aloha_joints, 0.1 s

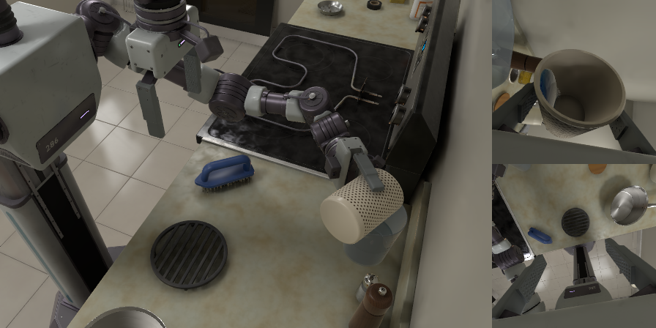R joints 157 0 -127 80 -77 71 155, 445 -41 456, 0 0 -100, 0 -100 0, 104. L joints 54 17 -14 53 -55 14 116, 768 70 240, 56 -83 8, -3 8 100, 93. Torso joints 790. Camera 736 -448 853, -27 63 -73, 92 40 0
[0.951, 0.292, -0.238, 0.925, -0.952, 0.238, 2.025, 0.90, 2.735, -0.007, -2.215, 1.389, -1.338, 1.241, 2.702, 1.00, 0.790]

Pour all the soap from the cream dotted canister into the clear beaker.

[0.952, 0.269, -0.180, 0.845, -0.958, 0.307, 2.089, 0.77, 2.735, -0.005, -2.213, 1.391, -1.339, 1.239, 2.703, 1.00, 0.790]
